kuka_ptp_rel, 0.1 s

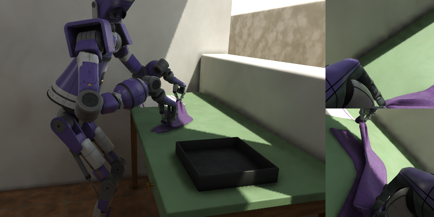R joints 33 47 -30 130 44 -66 3, 388 -120 846, 2 2 -100, 69 72 3, 0, tips 15 44 122, 22 57 125, 4 54 124, -12 51 122. L joints 48 44 -42 131 12 -100 72, 443 193 880, 4 1 -100, -93 -38 -4, 0, tips 15 -38 123, 17 -53 124, 7 -45 63, -10 -43 56. Torso joints 439. Base. Camera 461 -1277 1230, -8 96 -27, 100 8 1

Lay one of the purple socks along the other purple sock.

R: PTP_REL {A1 -1.77, A2 0.71, A3 0.19, A4 0.36, A5 -0.71, A6 1.36, A7 -0.04}
L: PTP_REL {A1 -1.86, A2 0.56, A3 -2.19, A4 1.05, A5 -2.48, A6 0.54, A7 2.13}
